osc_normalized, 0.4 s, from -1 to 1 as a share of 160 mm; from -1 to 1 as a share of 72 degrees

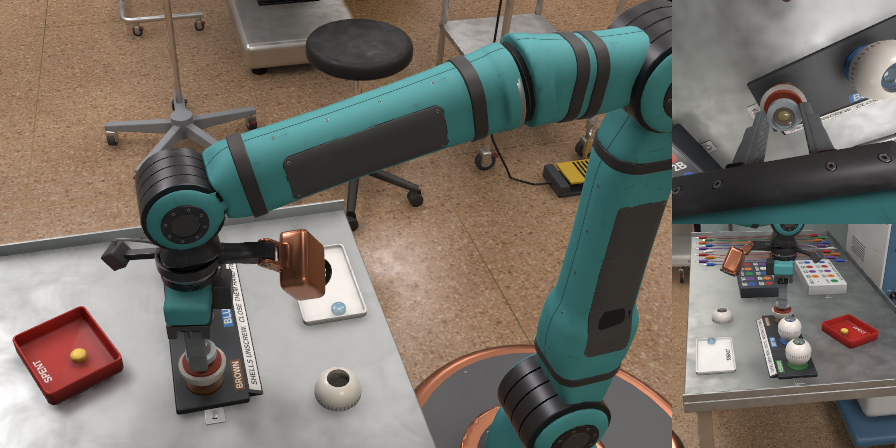R 564 -169 931, 0 0 -100, -53 -85 0, 36. Camera 807 457 1655, -45 -64 -63, -82 57 1

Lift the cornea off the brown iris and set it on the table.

[-0.069, 0.118, 0.122, 0.001, 0.001, 0.021, 0.39]
